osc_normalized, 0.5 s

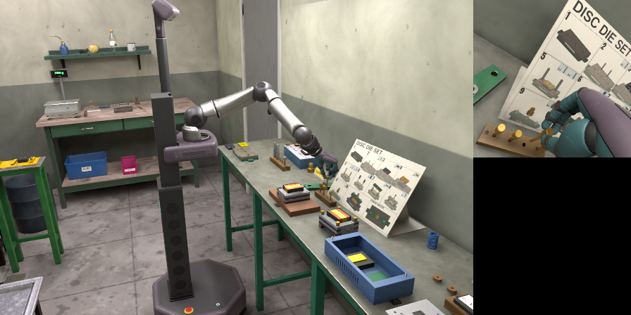R 592 -354 982, 4 -1 -100, 99 -15 4, 5, tips 16 37 124, 24 56 125, 7 57 126, -10 41 58, -21 41 53. Base. Camera -168 -1754 1625, 22 92 -33, 97 -25 -4

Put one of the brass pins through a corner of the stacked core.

[-0.447, 0.405, 0.071, -0.003, 0.005, -0.393, 1.00, 0.000, 0.024, -0.010, -0.001, -0.014, -0.008, 0.000, 0.000, 0.000, -0.005, 0.011, -0.009, -0.002, 0.004, -0.006, 0.000, 0.000, 0.000]
